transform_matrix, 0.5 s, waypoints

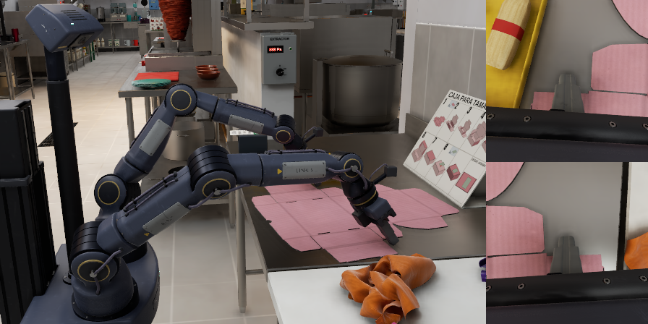R 755 -204 816, 55 -2 -83, 18 -97 14, 0. L 675 240 816, 51 21 -84, 18 -97 -14, 0. Base. Camera 293 -1349 1366, 9 95 -28, 99 -10 -2
right matrix: 0.815 0.179 0.552 0.755 0.227 -0.974 -0.019 -0.204 0.534 0.141 -0.834 0.816; gripper: 0.000
left matrix: 0.845 0.175 0.506 0.675 0.077 -0.975 0.210 0.240 0.530 -0.139 -0.837 0.816; gripper: 0.000
base: 0.000 0.000 0.000

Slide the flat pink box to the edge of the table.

right matrix: 0.846 0.151 0.511 0.721 0.200 -0.979 -0.042 -0.209 0.494 0.137 -0.858 0.816
left matrix: 0.880 0.132 0.457 0.641 0.050 -0.981 0.188 0.235 0.473 -0.143 -0.870 0.816
